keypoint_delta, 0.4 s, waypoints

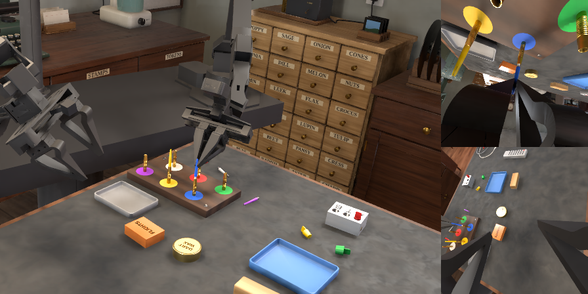R -163 395 747, 64 77 1, -17 15 -97, 66. L 6 502 998, -36 59 -73, 90 0 -44, 4. Camera 597, 4 42 90, 100 -10 0

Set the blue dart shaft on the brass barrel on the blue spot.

R500500500500500500500500500 L509500495478500510488500509
